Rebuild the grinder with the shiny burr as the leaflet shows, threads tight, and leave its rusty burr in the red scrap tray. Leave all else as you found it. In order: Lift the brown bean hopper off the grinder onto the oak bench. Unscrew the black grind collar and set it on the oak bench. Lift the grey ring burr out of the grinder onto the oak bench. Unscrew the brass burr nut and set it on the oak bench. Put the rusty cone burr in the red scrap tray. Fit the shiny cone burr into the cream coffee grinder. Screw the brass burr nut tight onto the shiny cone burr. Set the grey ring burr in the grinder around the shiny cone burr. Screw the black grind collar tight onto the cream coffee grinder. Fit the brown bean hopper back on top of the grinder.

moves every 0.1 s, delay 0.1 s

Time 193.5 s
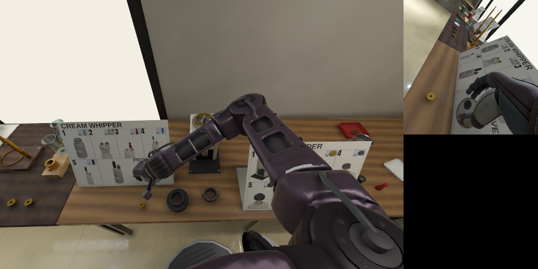C551 R447649307501600500409501542037t512515604i520564605m505564605r492534555l482533550e524581320 E478551

R479540476500497501500
R484537481500497500500
R489530487
R494520493
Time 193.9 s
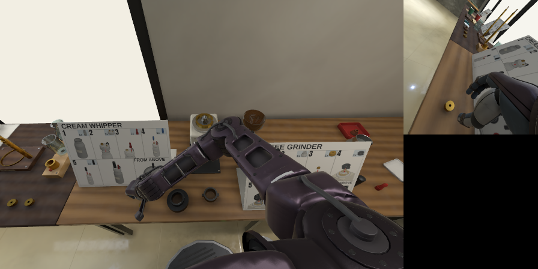C551 R440664299501600500408501539037t512515604i520564605m505564605r492534555l482533550e518590314 E478551

R498511497
hold
hold
hold
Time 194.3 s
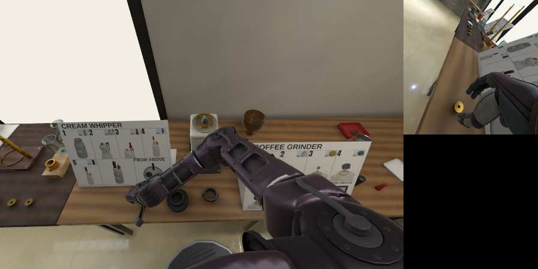C551 R439670297501600500408501538037t512515604i520564605m505564605r492534555l482533550e516594311 E478551

hold
hold
R500500500
hold
hold
R500500500
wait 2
R499503500
R498507500
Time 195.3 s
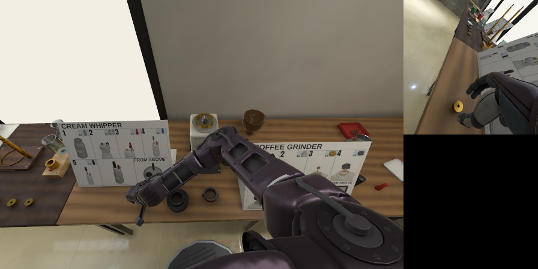C551 R439670298501600500408501538037t512515604i520564605m505564605r492534555l482533550e516595311 E478551

R497515500
R496520500
R497521500
R498519500e495509493
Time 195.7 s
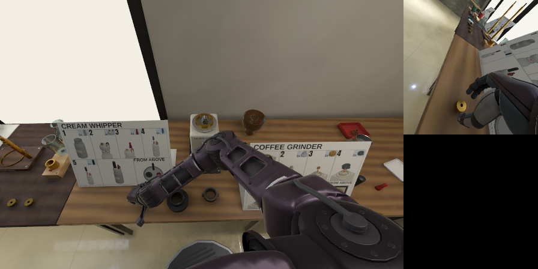C551 R438675298501600500408501538037t512515604i520564605m505564605r492534555l482533550e515597309 E478551

R499513500e496506495
R499507500e498503497
Re500501498
hold
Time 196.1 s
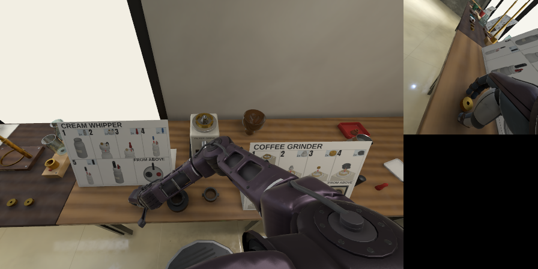C551 R437680298501600500408501538037t512515604i520564605m505564605r492534555l482533550e513600307 E478551

hold
R500500499
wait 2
Rt500505500i500495500m500495500
hold
Ri500495500
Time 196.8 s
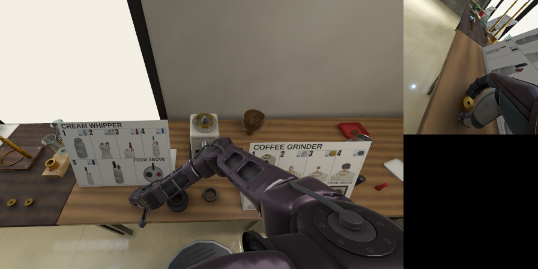C551 R438681298501600500408501538035t512516604i520563605m505563605r492534555l482533550e513600307 E478551

Rt500504500i500496500m500495500
Rt500504500i500496500
Rt500504500i500496500m500496500
Rt500504500i500495500m500495500
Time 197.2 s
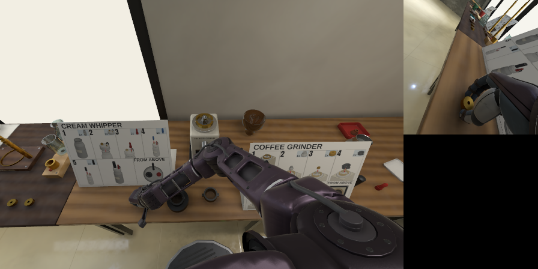C551 R438681298501600500408501538022t513522604i520556605m505556605r492534555l482533550e513600307 E478551

Rt500504500i500495500
Rt500500499i499500500m501500500
Rt501507498i499498499m500498499
Rt501515496i499495498m500495498r500500498l500501498
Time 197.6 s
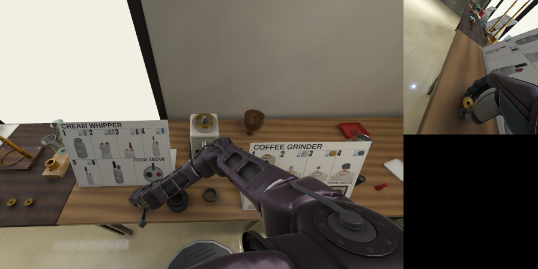C551 R438681298501600500408501538019t512522605i520554606m505553606r492534555l482533550e513600307 E478551

Rt502519494i499491497m500492496l501500498
R500499499t501517495r500500497l501500498
R500496499i498490497m500492497l501501498
R500492500m499492497r500500498l501500498
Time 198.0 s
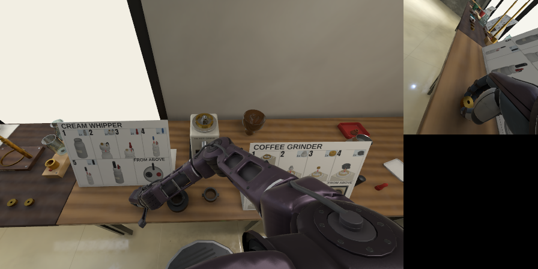C551 R438680298501600500408501538016t513525604i520554605m506553605r492534553l482533547e514600307 E478551

R501485501500499500500r500500498l500500498
R502477502500498500500r500500498l500500498
R506467507500497500500e509475520
R510460511500495500500m500493497r500500498l500501498e513466524
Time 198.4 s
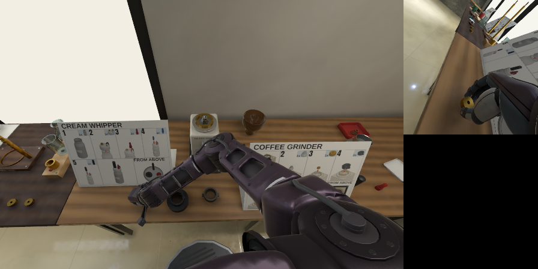C551 R438675299500600500407500537016t513525604i519554605m505552605r492534550l482533545e515597310 E478551

R515454515500493500500e517458526
R518452518500491500500e520454525
R519451520500490500500i499491497r500501499l500501499e522450522
R520452521500490500500e522447518
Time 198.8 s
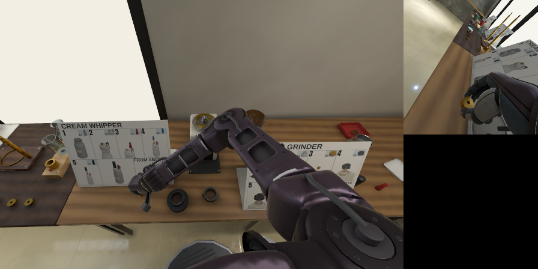C551 R444658305500600500404500529016t513525604i519554605m505552605r492534549l482534543e522582319 E478551

R523457523500490499500
R526462527500491499500
R529469532500491499500r500501499
R531475533499491500500
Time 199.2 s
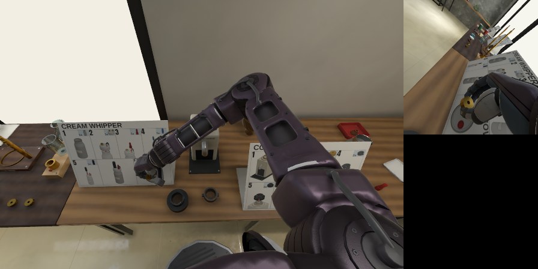C551 R454639316500600501401500514016t512525604i520554605m505552605r492535548l482535543e533556325 E478551

R525483527500493500500
R516489518500495500500
R510493511500497499500
R510494509500497499500e493478496
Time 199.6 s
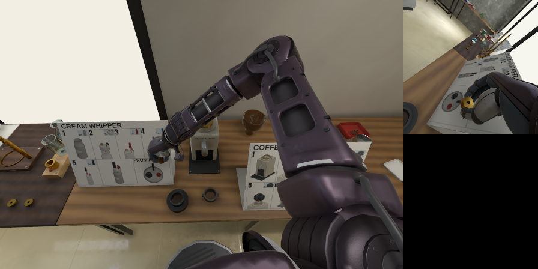C551 R463633325500600500400500506016t512525604i520554605m505552605r492535547l482535543e534544325 E478551

R509494510e500486497
R508494511501498500500e523511501
R513491516501497500500e548532502
R525485525500494499500e558538498
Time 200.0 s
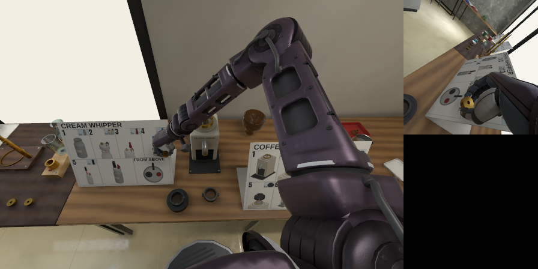C551 R467630330500600501400500502016t512525604i520554605m505552605r492535547l482535543e542544324 E478551

R535480534500491499500e551529493
R537478536500489500500e539520491
R535478536500489501500e528511492
R534477537500490500500
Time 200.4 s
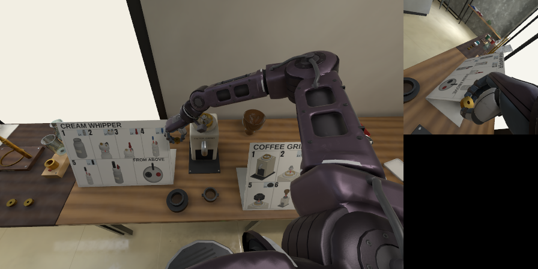C551 R480621343501600500400501491016t512525604i520554605m505552605r492535547l482535543e558551321 E478551

R535478538500490500500
R535481536500490499500
R532483534501491500500
R526489528501493499500
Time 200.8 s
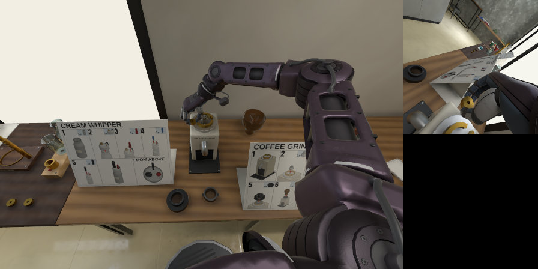C551 R493615357500600500402500479016t512525604i520554605m505552605r492535547l482535543e561554320 E478551

R519495520500495499500
R510500511500497499500
R505503504
R501502500
